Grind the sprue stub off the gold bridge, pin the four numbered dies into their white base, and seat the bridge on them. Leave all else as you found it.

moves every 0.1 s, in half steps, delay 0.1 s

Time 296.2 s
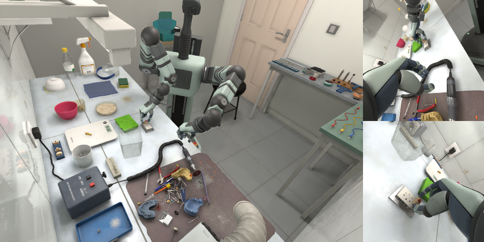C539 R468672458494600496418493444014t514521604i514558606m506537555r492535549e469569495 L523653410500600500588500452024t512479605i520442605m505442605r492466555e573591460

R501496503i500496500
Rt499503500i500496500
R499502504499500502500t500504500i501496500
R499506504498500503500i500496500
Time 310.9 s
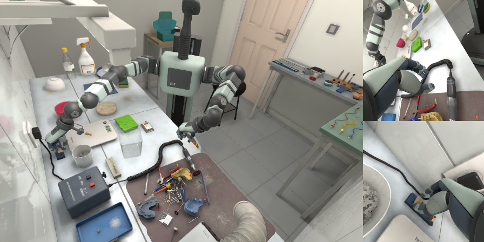C539 R383671396500600500418500442010t513524604i513553605m506538552r492536547e432611475 L522653410500600500588500452024t512479605i520442605m505442605r492466555e573591460

hold
hold
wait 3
R503498502
hold
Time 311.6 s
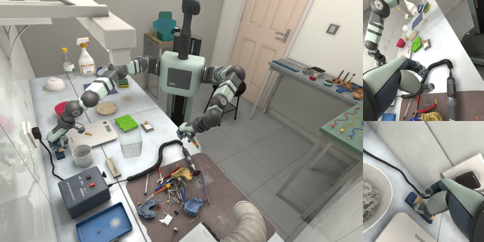C539 R383670396500600500418500442010t513524604i513553605m506538552r492536547e432609476 L522654410500600500588500452024t512479605i520442605m505442605r492466555e573591460

hold
hold
R513486514
R526472523
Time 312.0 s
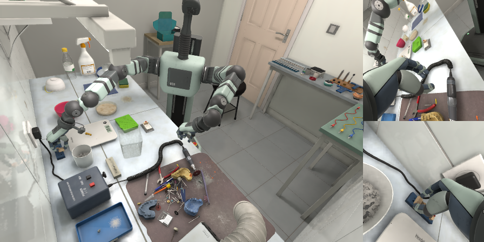C539 R383670396500600500418500442010t513524604i513553605m506538552r492536547e432609475 L522653410500600500588500452024t512479605i520442605m505442605r492466555e573591460

R547458537
R566460553e493416539
R583470562e494420544
R590486567502500501500e500436539
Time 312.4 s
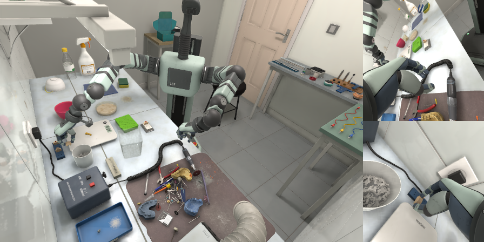C539 R392664402500600500418500442010t513524604i513553605m506538552r492536547e431593482 L522653410500600500588500452024t512479605i520442605m505442605r492466555e573591460

R592496568
R593500566
R593500566
R593500569
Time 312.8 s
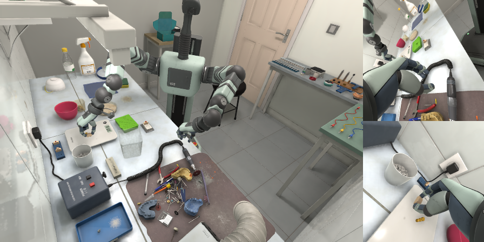C539 R411662415500600500418500442010t513524604i513553605m506538552r492536547e431581490 L522653410500600500588500452024t512479605i520442605m505442605r492466555e573591460

R593500569
R593500566
R593500566
R593500566
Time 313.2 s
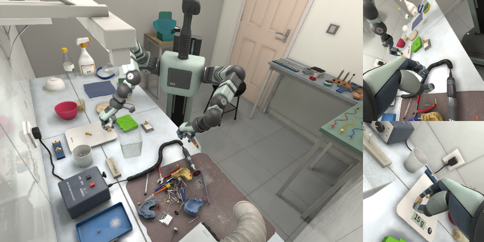C539 R430662429500600500418500442010t513524604i513553605m506538552r492536547e436573495 L522653410500600500588500452024t512479605i520442605m505442605r492466555e573591460

R592500568
R590500567
R589502564500502500500
R586510562
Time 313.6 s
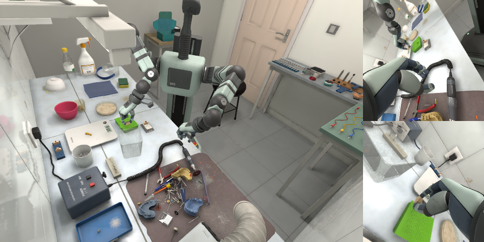C539 R450662442500600500419500442010t513524604i513553605m506538552r492536547e446568497 L523653410500600500588500452024t512479605i520442605m505442605r492466555e573591460

R576522555
R563534546
R547536535e537520474
R530532523
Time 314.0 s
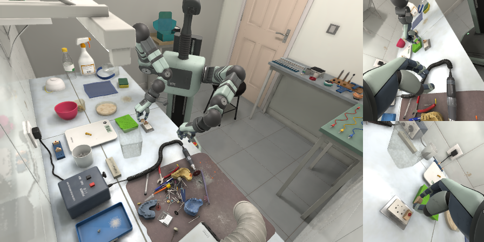C539 R466666453500600500418500443010t513524604i513553605m506538552r492536547e458568495 L523653410500600500588500452024t512479605i520442605m505442605r492466555e573591460

R514518512
R504506505
hold
hold
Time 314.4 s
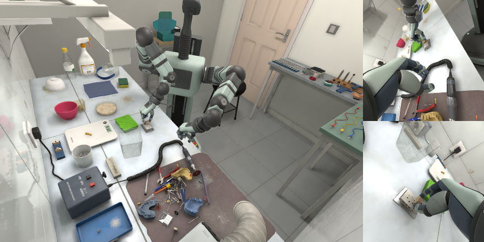C539 R470671456500600500418500443010t513524604i513553605m506538552r492536547e462570492 L523654410500600500588500452024t512479605i520442605m505442605r492466555e573591460

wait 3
R497500501
R496500499
hold
R499498502
